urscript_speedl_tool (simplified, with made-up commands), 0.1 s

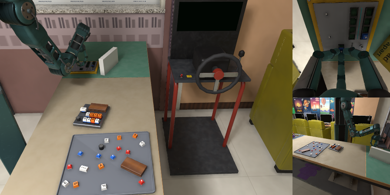R -412 640 1244, 0 100 0, 88 0 -48, 5, tips 0 -13 152, 12 7 152, -4 2 152. Base. Camera 1495, 0 58 81, 100 -1 0

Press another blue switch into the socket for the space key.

speedl(in_tool([-0.003, 0.002, 0.025, 0.00, 0.00, 0.00]), a=5)
rq_move(255)
set_thumb([0.000, 0.000, 0.000])
set_index([0.000, 0.000, 0.000])
set_middle([0.000, 0.000, 0.000])
set_base([0.000, 0.000, 0.00])
